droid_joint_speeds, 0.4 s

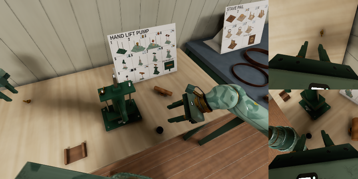R joints 43 49 -53 113 -115 74 -67, 405 -108 115, -2 67 -74, 100 3 0, 54. L joints 15 78 -10 75 -132 102 55, 377 638 125, -1 0 -100, 99 17 -1, 36. Torso joints 315. Base. Head 9 52. Camera 149 12 584, 61 10 -79, 16 -99 0

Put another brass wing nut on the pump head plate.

[0.00, 0.01, 0.00, 0.01, 0.00, 0.00, 0.01, 0.51, 0.94, -0.47, -0.50, -0.83, -0.51, 0.11, -0.11, 0.67, -0.001, 0.000, 0.000, 0.000, 0.00, 0.00]
